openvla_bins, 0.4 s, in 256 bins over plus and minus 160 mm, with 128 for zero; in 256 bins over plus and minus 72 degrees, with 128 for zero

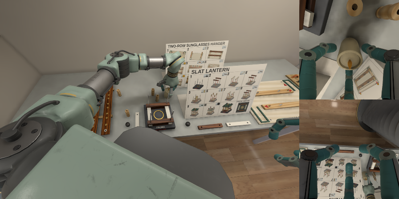R 355 128 286, 0 59 81, -94 -28 21, 48, tips 0 -32 147, 28 16 147, -28 16 147. L 128 -55 742, 0 58 81, -88 -38 27, 60, tips 0 38 146, 33 -19 147, -33 -19 147. Base. Head 24 54. Camera 1424, 0 -59 -81

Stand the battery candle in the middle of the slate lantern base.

128 128 128 128 128 128 86 128 128 128 128 128 128 128 128 128 129 128 129 127 128 129 95 128 124 128 125 130 128 131 130 128 128 128 128 128 128
